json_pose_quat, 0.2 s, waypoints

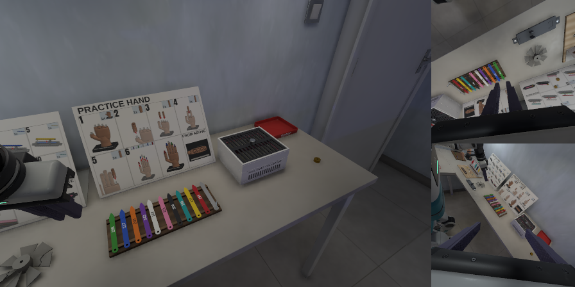R 299 -364 422, 54 56 -63, 83 -47 29, 128. L 461 219 202, 42 0 -91, 0 100 0, 18. Base. Head -10 34. Camera 158 -16 538, 81 -14 -57, -17 -98 0
{"right": {"position": [0.299, -0.364, 0.422], "rotation": [0.087, -0.749, -0.507, -0.418], "gripper": 0.128}, "left": {"position": [0.461, 0.219, 0.202], "rotation": [0.214, 0.001, 0.977, 0.001], "gripper": 0.018}, "base": [0.000, 0.000, 0.000], "head": [-0.176, 0.602]}

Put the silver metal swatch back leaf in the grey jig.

{"left": {"position": [0.460, 0.219, 0.202], "rotation": [0.216, 0.001, 0.976, 0.001]}, "base": [0.021, -0.001, -0.064]}
